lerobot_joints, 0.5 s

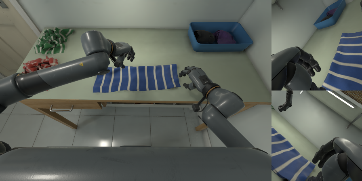R joints -30 47 -14 136 0 -25 35, 458 -235 879, 48 14 -86, 83 25 50, 31, tips 16 23 124, 26 71 125, 6 70 125, -15 71 121. L joints 40 56 -55 125 38 -57 40, 536 46 918, 10 -7 -99, -79 60 -12, 37, tips 17 -20 124, 26 -74 125, 6 -74 125, -15 -74 121. Torso joints 634. Base. Head 0 60. Camera 117 0 1371, 50 0 -87, 0 -100 0
{"right_j1.pos": -30.3, "right_j2.pos": 46.6, "right_j3.pos": -13.9, "right_j4.pos": 135.8, "right_j5.pos": -0.3, "right_j6.pos": -25.3, "right_j7.pos": 35.0, "right_grip.pos": 32, "right_thumb_x.pos": 16.5, "right_thumb_y.pos": 23.0, "right_thumb_z.pos": 124.0, "right_index_x.pos": 25.7, "right_index_y.pos": 70.7, "right_index_z.pos": 124.9, "right_middle_x.pos": 5.6, "right_middle_y.pos": 70.5, "right_middle_z.pos": 124.5, "right_ring_x.pos": -14.7, "right_ring_y.pos": 71.1, "right_ring_z.pos": 121.1, "left_j1.pos": 40.5, "left_j2.pos": 56.0, "left_j3.pos": -54.9, "left_j4.pos": 125.2, "left_j5.pos": 37.7, "left_j6.pos": -57.1, "left_j7.pos": 40.3, "left_grip.pos": 38, "left_thumb_x.pos": 17.0, "left_thumb_y.pos": -20.3, "left_thumb_z.pos": 123.5, "left_index_x.pos": 26.0, "left_index_y.pos": -73.7, "left_index_z.pos": 124.6, "left_middle_x.pos": 5.6, "left_middle_y.pos": -73.7, "left_middle_z.pos": 124.7, "left_ring_x.pos": -15.0, "left_ring_y.pos": -73.7, "left_ring_z.pos": 121.1, "t1.pos": 633.8, "forward.pos": 0.0, "left.pos": 0.0, "turn_left.pos": 0.0, "pan.pos": 0.1, "tilt.pos": 60.2}

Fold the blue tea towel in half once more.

{"right_j1.pos": -32.5, "right_j2.pos": 33.5, "right_j3.pos": -18.7, "right_j4.pos": 132.9, "right_j5.pos": -11.7, "right_j6.pos": -21.9, "right_j7.pos": 32.2, "right_grip.pos": 32, "right_thumb_x.pos": 16.6, "right_thumb_y.pos": 22.8, "right_thumb_z.pos": 124.0, "right_index_x.pos": 25.4, "right_index_y.pos": 70.8, "right_index_z.pos": 124.8, "right_middle_x.pos": 5.6, "right_middle_y.pos": 70.2, "right_middle_z.pos": 124.5, "right_ring_x.pos": -14.5, "right_ring_y.pos": 71.2, "right_ring_z.pos": 121.0, "left_j1.pos": 55.5, "left_j2.pos": 35.8, "left_j3.pos": -63.2, "left_j4.pos": 104.1, "left_j5.pos": 45.7, "left_j6.pos": -58.3, "left_j7.pos": 31.3, "left_grip.pos": 39, "left_thumb_x.pos": 17.1, "left_thumb_y.pos": -20.0, "left_thumb_z.pos": 123.5, "left_index_x.pos": 26.4, "left_index_y.pos": -73.7, "left_index_z.pos": 124.6, "left_middle_x.pos": 5.6, "left_middle_y.pos": -73.7, "left_middle_z.pos": 124.7, "left_ring_x.pos": -15.4, "left_ring_y.pos": -73.7, "left_ring_z.pos": 121.1, "t1.pos": 633.0, "forward.pos": 0.1, "left.pos": 0.0, "turn_left.pos": 0.0, "pan.pos": 0.1, "tilt.pos": 60.2}
